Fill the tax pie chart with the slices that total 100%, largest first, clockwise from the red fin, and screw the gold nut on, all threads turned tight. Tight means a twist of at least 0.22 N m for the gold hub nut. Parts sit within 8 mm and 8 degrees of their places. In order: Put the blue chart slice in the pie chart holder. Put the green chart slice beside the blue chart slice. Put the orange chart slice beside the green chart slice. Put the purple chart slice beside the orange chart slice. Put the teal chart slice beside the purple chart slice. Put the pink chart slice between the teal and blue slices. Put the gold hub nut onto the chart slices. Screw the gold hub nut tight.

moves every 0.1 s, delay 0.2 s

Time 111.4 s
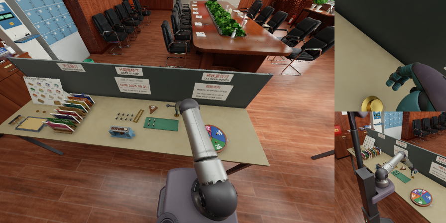C550 R523721432500600500512500599057t515511624i523583625m506583625r490540566l478539560e526606342 E508551

hold
hold
R503499499
hold
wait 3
R500506498t500505500i500495500m500495500
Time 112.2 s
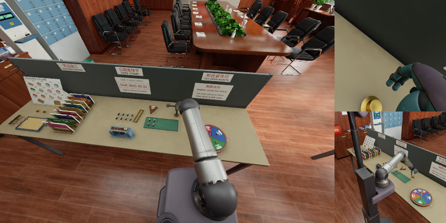C550 R524721432500600500512500599057t515511624i523583625m506583625r490540566l478539560e526606342 E508551

R500515497
R500525497500500501500t500505500i500495500m500495500
R501529498t500504500i500495500m500495500
R501526498t500504500i500495500m500495500
R501520498t500504500i500495500m500495500
R501511498t500504500i500495500m500495500
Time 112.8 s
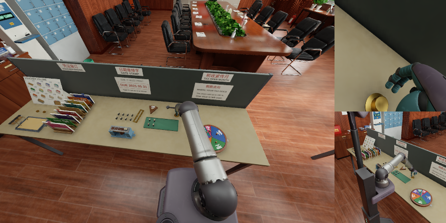C550 R524729432500600500512500599044t515517624i523576625m506576625r490540566l478539560e526614343 E508551

Rt500504500i500495500m500495500
Rt500504500i500495500m500495500
Rt500504500i500495500m500495500
Rt500504500i500495500m500495500
Rt500504500i500495500m500495500
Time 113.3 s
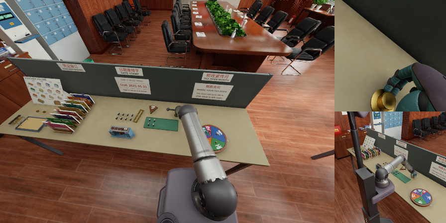C550 R524733432499600500512500599030t515523624i523568625m506568625r490540566l478539560e526617343 E508551

Ri500498499m500498499
Rt501511498i500496499m500496498r500500498l501501498
Rt502519495i499493498m500493497r500500497
Rt502520494i499491497m500491496r500500497l501500497
Rt501521494i498489497m499489496r500500497l501500497
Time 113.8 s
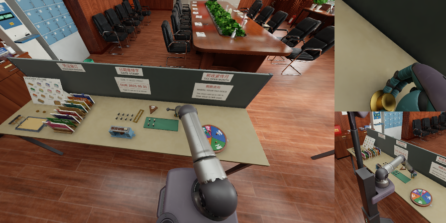C550 R524733432500600500512500599026t515525625i524566625m506565625r490540565l479539559e526617343 E508551

Rt501520494r500500497
Rr500500497l500500498
Rr500500497l500500498
R500497499
R500493499r500501497l500501498
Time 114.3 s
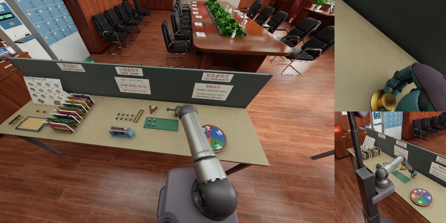C550 R524733431500600500512500599024t516526624i523565625m505564625r490540561l479539555e526617343 E508551

R501487499500499500500
R502479498500498500500
R507472494500494500500r499501498l500501498
R513466489500489500500
R521467481499482500500
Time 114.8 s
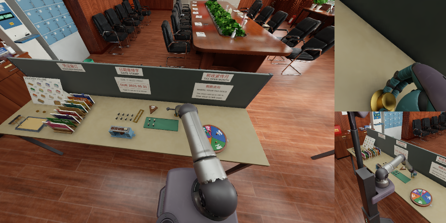C550 R524729431500600500510500599024t516526624i523565625m505564625r490541558l479540553e527611343 E508551

R527470474499475500500t500520494i499489497r500502499
R533476468499468500500
R536479466500463501500
R538480466501461501500e643528457
R540479467502460502500e629547446
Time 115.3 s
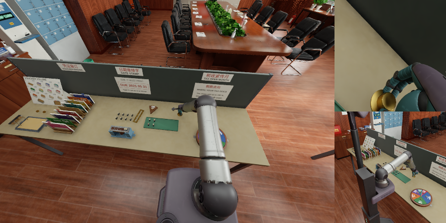C550 R534718422501600498480502598023t515526624i524565625m505564625r490543556l478541551e561599340 E508551

R541480467502460502500e605557441
R542484465501460502500
R542487464501460502500
R542491463500460502500
R541493463500459501500
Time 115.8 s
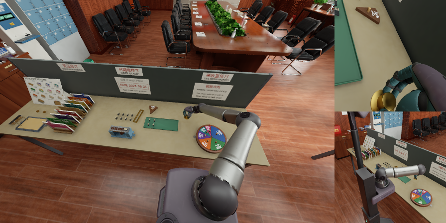C550 R549712409501600499431501573023t515526624i524564625m505565625r490543556l478541551e602617319 E508551

R540495462500459501500
R540497462500460501500
R540499462499460501500e505515490
R540501462499460501500
R540502462499460501500
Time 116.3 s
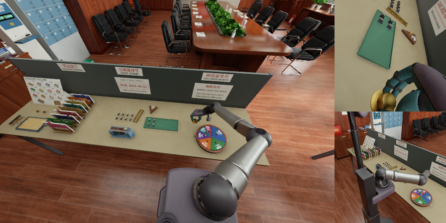C550 R566709394501600501403501525023t515526624i524564625m505565625r490543556l478541551e609626309 E508551

R540503462499460500500
R539505462499460500500
R539506462499460500500
R539508462498460500500e497504502
R537509464498463500500e498503501
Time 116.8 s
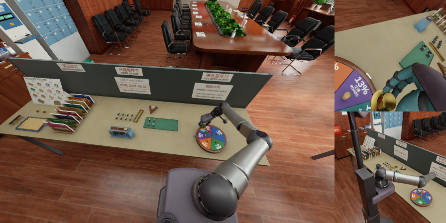C550 R582711380500600502405501469023t515526624i524564625m505565625r490543556l478541551e610627309 E508551

R532510468498467500500
R526510474499473500500
R519508481499480500500
R512505488499488500500t502520494m501490496
R506502493
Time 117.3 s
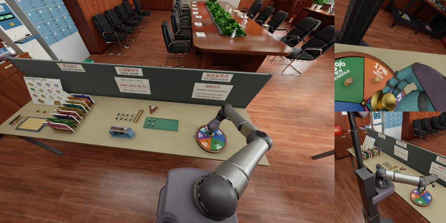C550 R595714367500600501430500429023t515526624i524564625m505565625r490543556l478541551e610628309 E508551

hold
R499500498500499500500
hold
hold
hold
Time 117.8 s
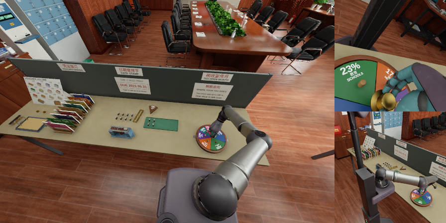C550 R598716365500600500435500424024t515526624i524564625m507565625r490543556l478541551e609628309 E508551

hold
R499499499
R498499499
Rt503520494i497489496
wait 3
R500503499
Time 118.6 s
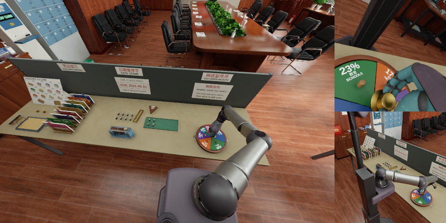C550 R597716365500600500435500424024t516526624i523565625m507564625r490543556l478541551e610628309 E508551

R500508499500500499500
R500511500
R500512500
Rt500521494
R501504499
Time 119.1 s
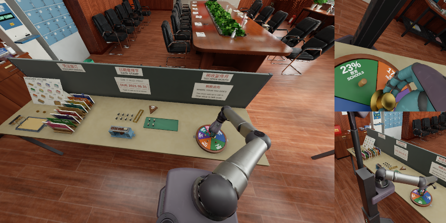C550 R597718365500600500435500424024t517526624i523565625m507564625r490543556l478541551e608629310 E508551

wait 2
R499499499
hold
R499500499
R499501499
R499503499
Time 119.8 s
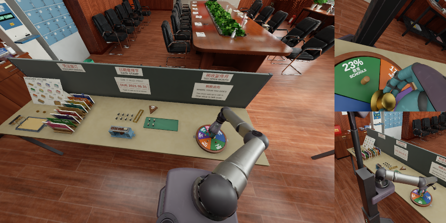C550 R598720365500600500435500424024t516526624i523565625m507564625r490543556l478541551e608630310 E508551

R499504499
R500505499
R500505499
R500505499
R499505500
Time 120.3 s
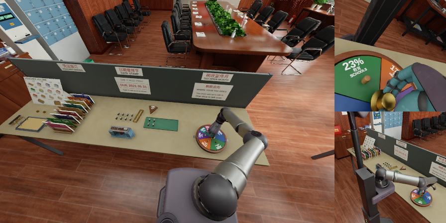C550 R598722365500600500435500424024t516526624i523565625m507564625r490543556l478541551e607631310 E508551

R499504500
R499504499
R500503499
hold
hold
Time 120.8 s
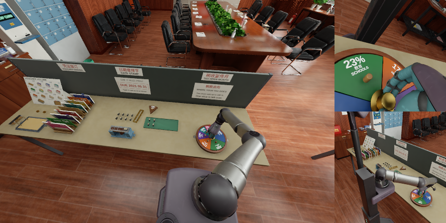C550 R598724365500600500435500424024t516526624i523565625m507564625r490543556l478541551e607632311 E508551

R500499499
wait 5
R499500500501522500500
R499500500501544500500t500520494i499489497
R500500500501561500500e530505454
R500500500500567500500
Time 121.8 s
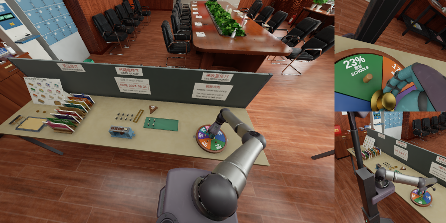C550 R598724365501600500428501431024t516526624i523565625m507565625r490543556l478541551e610632307 E508551

R500500500500569501500
R500500500501570501500e529499433
R500500500501571500500
R500499500501571500500
R500500500501569500500t503520494
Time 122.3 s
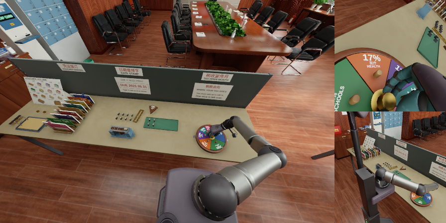C550 R598724365501600500402501517024t514526624i524565625m507565625r490543556l478541551e622632284 E508551

R500500500502566500500
R499501499502562500500
R497501499502557501500
R497500499501555501500e455413590
R499500499501556501500e435425601
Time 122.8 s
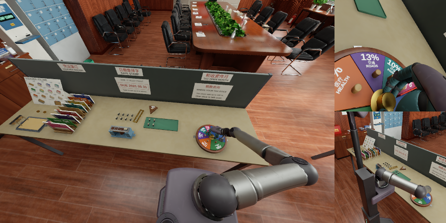C550 R598725366501600499456501590024t515525624i524564625m507564625r490543556l478541551e624610282 E508551

R501499499500560499500t507522494i498493498m499491497
R503499498500562498500e419466588
R503499498500562497500
R502499498500561497500e427491559
R501499498499558498500
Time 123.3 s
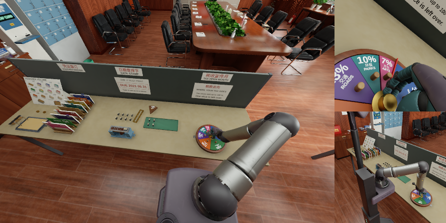C550 R598724366498600500534500594024t513525624i523563625m506564625r490543556l478541551e597588317 E508551

R500499498499556499500
R499499499500554499500e458504525
R499499499500554499500e485511512
R499500499500556499500
R499500499500561500500
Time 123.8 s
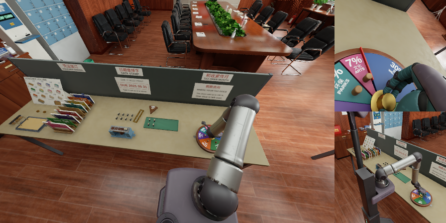C550 R599724365500600501591499541024t515525624i523564625m506564625r490543556l478541551e578588331 E508551

R499500499500566501500e515529501
R498500499500569501500
R498500499500570502500
R498500499500570502500
R498500500500570502500
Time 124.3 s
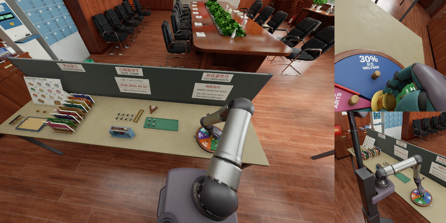C550 R599724365502600501589499455024t515525624i523564625m506564625r490543556l478541551e583598332 E508551

R498500500500570501500
R498500500500570501500
R499500500501570501500
R499500501501570501500i498490497
R499500501501570501500e540533467
